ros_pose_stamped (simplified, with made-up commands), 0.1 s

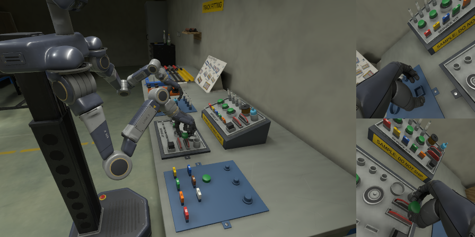R 469 -140 74, 0 -1 -100, 100 0 0, 21, tips 16 27 124, 24 62 124, 6 65 125, -10 42 56, -22 42 51. L 496 230 107, 0 -1 -100, -100 0 0, 41, tips 15 -19 125, 24 -74 125, 6 -75 125, -10 -41 66, -21 -39 60. Base. Camera 287 -843 544, 19 86 -47, 98 -22 -1
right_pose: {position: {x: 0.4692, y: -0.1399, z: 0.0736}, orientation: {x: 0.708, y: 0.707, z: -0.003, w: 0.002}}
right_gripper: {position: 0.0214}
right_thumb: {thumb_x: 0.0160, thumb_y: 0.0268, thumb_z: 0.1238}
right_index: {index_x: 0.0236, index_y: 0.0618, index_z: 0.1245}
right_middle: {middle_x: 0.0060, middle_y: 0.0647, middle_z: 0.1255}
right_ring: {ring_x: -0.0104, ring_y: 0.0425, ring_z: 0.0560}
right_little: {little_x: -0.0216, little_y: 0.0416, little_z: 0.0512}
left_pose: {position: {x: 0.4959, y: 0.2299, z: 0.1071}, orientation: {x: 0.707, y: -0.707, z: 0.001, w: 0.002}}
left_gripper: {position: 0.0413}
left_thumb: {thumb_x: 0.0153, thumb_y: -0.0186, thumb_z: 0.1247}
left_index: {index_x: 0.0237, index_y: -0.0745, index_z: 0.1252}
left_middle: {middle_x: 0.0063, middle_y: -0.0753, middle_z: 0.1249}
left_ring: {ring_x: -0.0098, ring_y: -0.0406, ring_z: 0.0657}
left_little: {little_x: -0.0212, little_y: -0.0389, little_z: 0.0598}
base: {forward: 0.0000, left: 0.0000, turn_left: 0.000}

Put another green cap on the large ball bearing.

right_pose: {position: {x: 0.4644, y: -0.0903, z: 0.0701}, orientation: {x: 0.708, y: 0.707, z: 0.000, w: -0.002}}
right_gripper: {position: 0.0067}
right_thumb: {thumb_x: 0.0150, thumb_y: 0.0428, thumb_z: 0.1198}
right_index: {index_x: 0.0226, index_y: 0.0564, index_z: 0.1229}
right_middle: {middle_x: 0.0058, middle_y: 0.0540, middle_z: 0.1209}
right_ring: {ring_x: -0.0106, ring_y: 0.0429, ring_z: 0.0557}
right_little: {little_x: -0.0210, little_y: 0.0415, little_z: 0.0509}
left_pose: {position: {x: 0.5102, y: 0.2834, z: 0.1043}, orientation: {x: 0.707, y: -0.707, z: 0.001, w: 0.001}}
left_gripper: {position: 0.0418}
left_thumb: {thumb_x: 0.0154, thumb_y: -0.0186, thumb_z: 0.1247}
left_index: {index_x: 0.0237, index_y: -0.0745, index_z: 0.1251}
left_middle: {middle_x: 0.0064, middle_y: -0.0755, middle_z: 0.1249}
left_ring: {ring_x: -0.0099, ring_y: -0.0407, ring_z: 0.0649}
left_little: {little_x: -0.0209, little_y: -0.0389, little_z: 0.0598}
